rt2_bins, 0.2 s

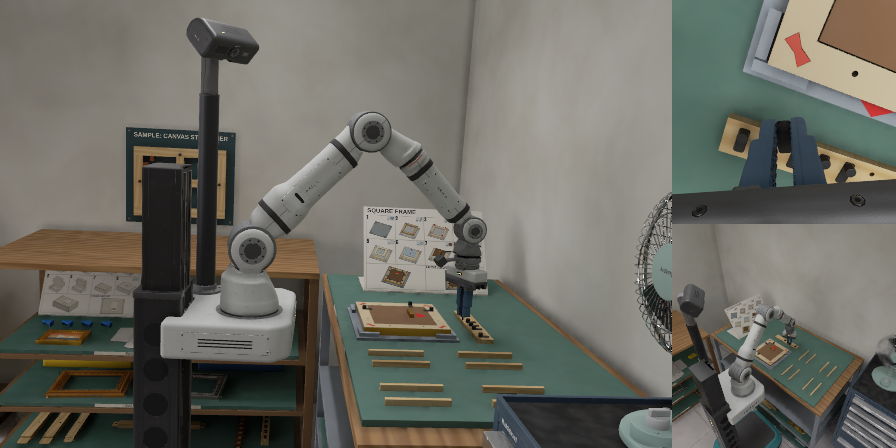R 618 90 86, 1 0 -100, -48 88 0, 10. Base. Camera 217 -1526 567, 3 99 -16, 100 -2 5

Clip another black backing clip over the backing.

0 103 125 128 128 128 196 255 128 128 128
